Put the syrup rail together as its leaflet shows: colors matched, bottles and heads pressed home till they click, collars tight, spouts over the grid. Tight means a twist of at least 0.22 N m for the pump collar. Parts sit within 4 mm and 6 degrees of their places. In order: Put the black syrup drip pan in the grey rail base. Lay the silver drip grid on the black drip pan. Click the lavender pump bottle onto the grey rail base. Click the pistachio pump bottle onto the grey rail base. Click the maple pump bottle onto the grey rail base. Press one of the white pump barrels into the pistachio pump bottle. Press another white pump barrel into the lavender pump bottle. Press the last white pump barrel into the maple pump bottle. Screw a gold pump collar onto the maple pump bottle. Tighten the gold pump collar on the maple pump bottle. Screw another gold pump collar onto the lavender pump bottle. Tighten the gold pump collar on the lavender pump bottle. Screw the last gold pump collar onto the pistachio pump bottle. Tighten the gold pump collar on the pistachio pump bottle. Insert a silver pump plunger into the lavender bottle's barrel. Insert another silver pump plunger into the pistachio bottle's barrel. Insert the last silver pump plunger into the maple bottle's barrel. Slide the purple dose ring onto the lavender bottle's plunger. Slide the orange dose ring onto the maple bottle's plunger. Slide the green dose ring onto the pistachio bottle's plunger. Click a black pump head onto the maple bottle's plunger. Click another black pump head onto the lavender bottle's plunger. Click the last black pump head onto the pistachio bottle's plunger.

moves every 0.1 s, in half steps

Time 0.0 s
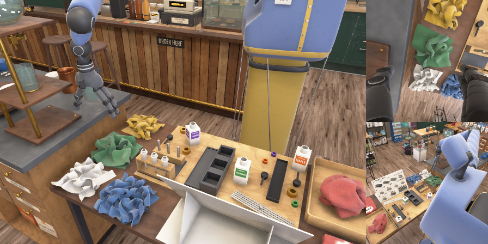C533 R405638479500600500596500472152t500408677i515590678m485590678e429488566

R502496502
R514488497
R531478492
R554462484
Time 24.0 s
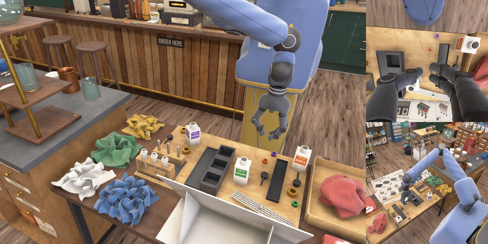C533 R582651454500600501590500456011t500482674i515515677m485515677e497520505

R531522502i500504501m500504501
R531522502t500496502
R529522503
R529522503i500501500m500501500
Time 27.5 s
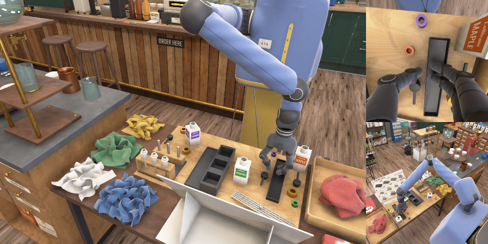C533 R594691446500600500590500457018t500479677i515519678m485519678e511548487

R502508502t500505500i500496500m500496500
R500504500t500505500i500496500m500496500
Rt500505500i500496500m500496500
Rt500505500m500496500
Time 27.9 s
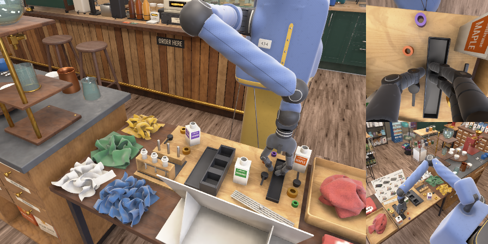C533 R594691446501600500590499457006t500486677i515514677m485514677e511548487

Rt500505500i500496501m500496501
Rt500499500
Rt500499500i500496501m500496501
Ri500495500m500495500
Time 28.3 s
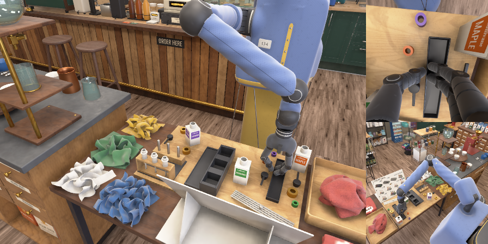C533 R594691446501600500590499457002t500486677i515510678m485510678e510548487

Rt500513495i500493497m500493497
Rt500524488i500486493m500486493
Rt500532481i500479488m500479488
R500500502t500530482i500479489
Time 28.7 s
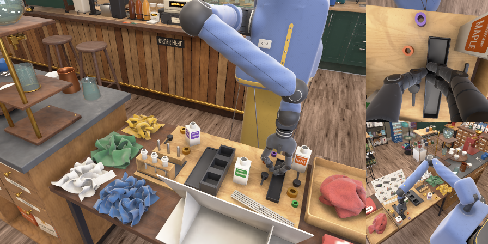C533 R594692446501600500590499457000t500489676i515509677m485508677e510548487

R500478502
R500448502t500529483
R498412502e490438522
R489390506e485422531
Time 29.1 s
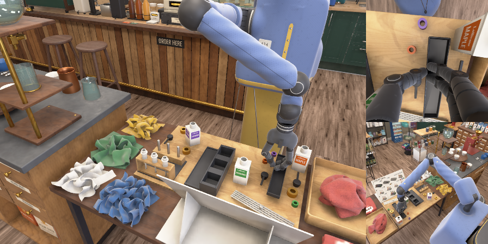C533 R593682446500600500590499457000t500490676i515508677m485508677e509542489

R462386513e462422548
R435402520e440434560
R405426526e421450569
R390448530e414466573
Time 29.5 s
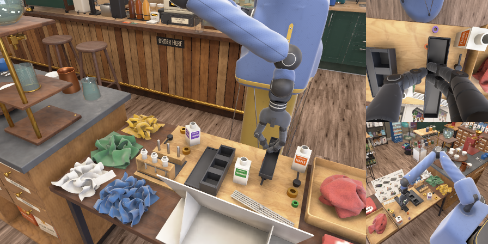C533 R580662450500600499590499457000t500490676i515508677m485508677e498527501

R382468534e410480575
R378480535502498502500e411486579
R378490535e417496578
R379500537e419502578
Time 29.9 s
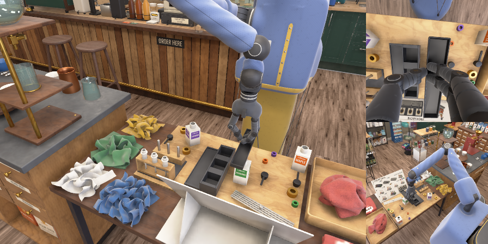C533 R555658457500600500591500458000t500490676i515508677m485508677e479523518

R378506535e421508580
R382514534e427514577
R386532533e433526569
R392548532500498502500e440534560
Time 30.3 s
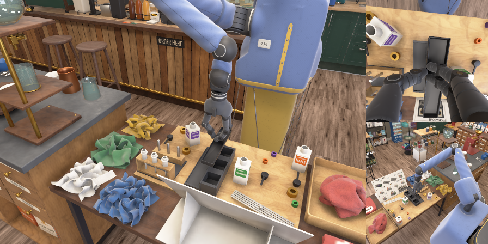C533 R529662464501600500591499458000t500490676i515508677m485508677e463526535

R411568526e450548540
R433582521
R461580511e463582509
R487562504e472578501
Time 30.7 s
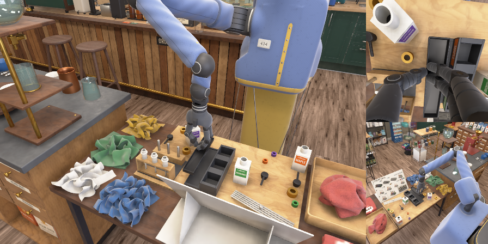C533 R513678468500600501591500459000t500490676i515508677m485508677e454538540

R498542502
R502524502
R504508501
hold
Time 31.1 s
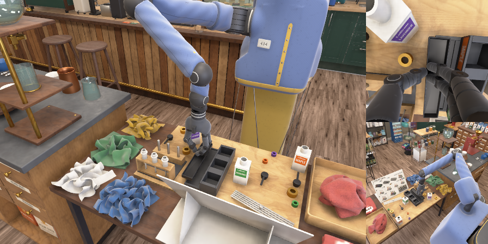C533 R513684468500600501591500459000t500490676i515508677m485508677e452545540

hold
hold
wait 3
R511500494501500506500
R520504486502500512500
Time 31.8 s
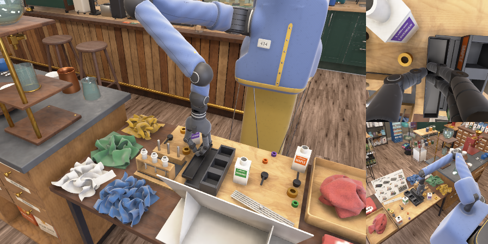C533 R513685468499600501591502459000t500490676i515508677m485508677e453544538

R525506481503500514500
R523506483502502512500
R513508492501502508500
R506510499
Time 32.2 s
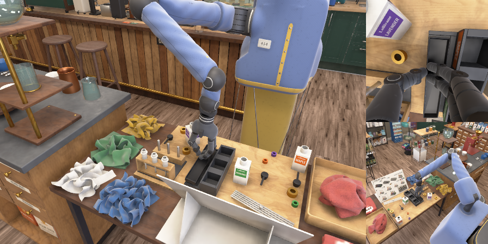C533 R517687465491600503590509458000t500490676i515508677m485508677e460544528

R502508502
R505504503
R513500504
R521498506e505502493
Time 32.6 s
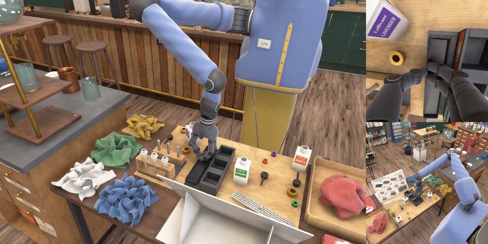C533 R518688465490600502590510458000t500490676i515509677m485508677e461546527

R516502507497500494500e492506510
R505504505496500491500
R498508502497500486500
R498508500498498488500
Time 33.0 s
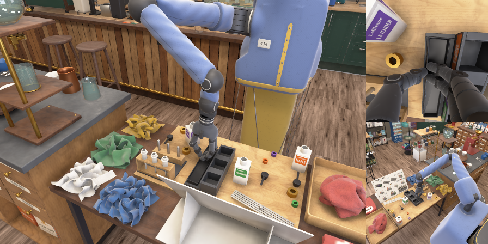C533 R518689466496600501591504458000t500489676i515508677m485508677e458547531

R500504500
R502500500
hold
R502500500
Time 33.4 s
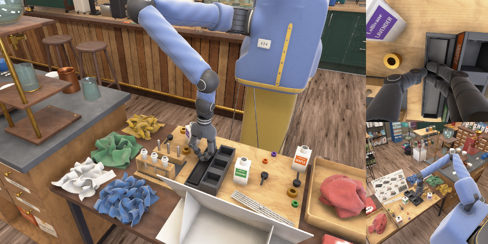C533 R518690466499600500591501458000t500489676i515508677m485508677e456548533

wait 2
Rt500522489i500484492m500484492
R502498500t500508497i500494498m500494498
Rt500499500i500501500m500501500
Rt500498500i500502500m500502500
Rt500497500i500503500m500503500
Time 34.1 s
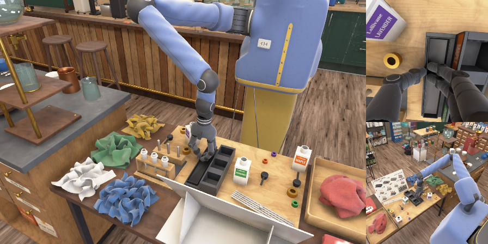C533 R518690465499600500591501459001t500487676i515510677m485510677e456548533

Rt500497499i500504500m500504500
Rt500492500i500510501m500510501
Ri500511501m500512501
Ri500511501m500512501
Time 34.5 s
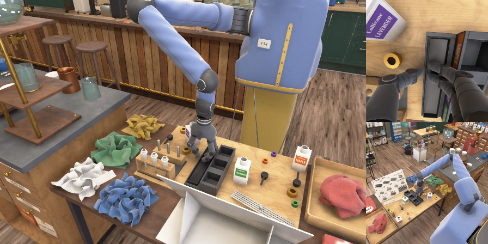C533 R518690465499600500591501459016t500479676i515518677m485518677e456548533

R504494501i500509501m500509501
R504474499m500506501
R506448497i500501501m500501501
R515418483i500497500m500497500e511454504
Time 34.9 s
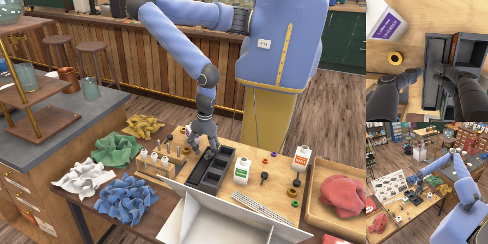C533 R519683465499600500591501458024t500478676i515524678m485525678e456545534

R530402464i500496500m500495500e526444489
R547408436e544450463
R562428417t500497500i500502500m500501500e558466440
R570452404e569482424
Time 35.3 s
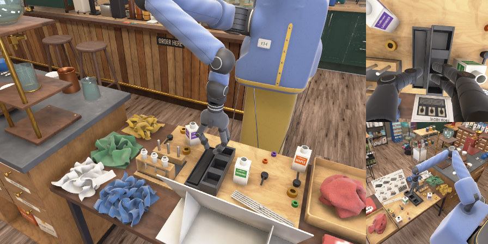C533 R529666451499600500591501459022t500477676i515522678m485521678e465534527

R573470399m500503500e575494419
R575480397500500498500i500501500e579504418
R577488398e581510420
R577492398e585514421
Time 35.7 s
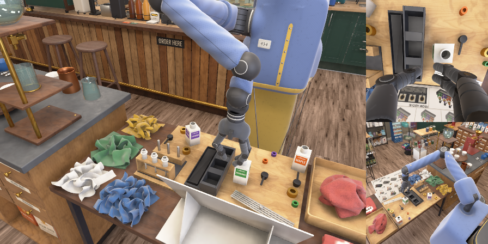C533 R544663429500600501591501458026t500475677i515524678m485523678e482534510

R577494396e589518423
R577498396e594522426
R577506396e599526429
R572524403
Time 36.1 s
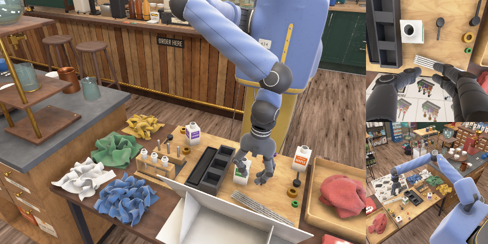C533 R560664407500600501591501458026t500475676i515524678m485524678e502537494

R564542415
R543554445
R521552472
R506540491
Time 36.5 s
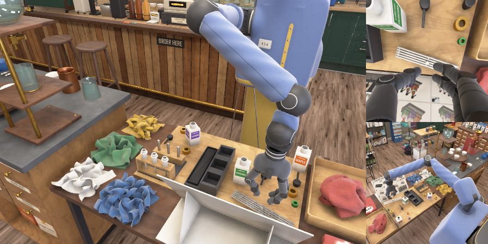C533 R568674396500600501591501458026t500475676i515524678m485524678e516547485

R502524500
R500510502
hold
hold
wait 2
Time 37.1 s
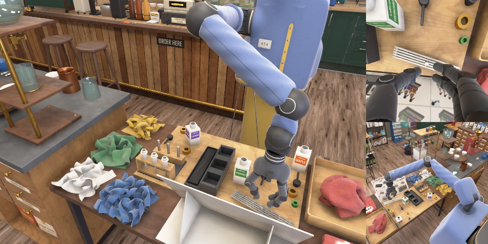C533 R568677396500600500591500458026t500475676i515524678m485524678e516549484

hold
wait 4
R500498502
hold
hold
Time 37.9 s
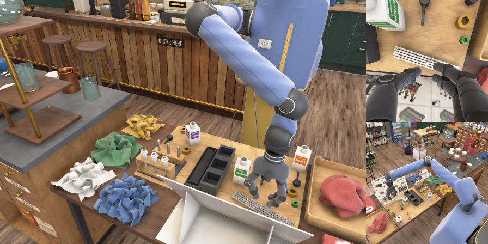C533 R567677396500600500591500458026t500475676i515524678m485524678e516549484

hold
R502516500
R500532498500498498500e505524493
R498542500
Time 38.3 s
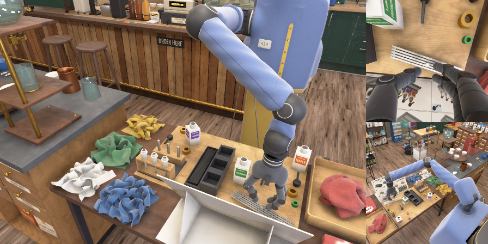C533 R567681396501600500591500459026t500475676i515524678m485524678e516551484

R500536500498500500500
R502534502
R502528502t500504500i500496500m500495500
R500518502t500505500i500495500
